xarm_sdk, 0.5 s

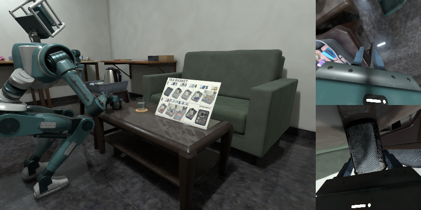R 515 -66 477, 85 44 -29, -46 89 0, 83. L 359 239 641, 0 0 -100, -75 66 0, 27. Base. Camera -336 -1262 817, 73 63 -26, 66 -75 -1
right.set_servo_cartesian([514.6, -66.0, 477.5, -179.5, 72.9, -152.3])
right.set_gripper_position(643)
left.set_servo_cartesian([358.9, 238.9, 640.7, -179.9, 0.1, -131.3])
left.set_gripper_position(207)
base.move(0.0, 0.0, 0.0)

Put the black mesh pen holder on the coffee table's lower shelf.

right.set_servo_cartesian([488.3, -100.1, 500.9, -181.5, 73.1, -156.3])
right.set_gripper_position(620)
left.set_servo_cartesian([359.0, 238.9, 641.1, -179.9, 0.1, -131.3])
base.move(0.0, -0.1, 0.0)
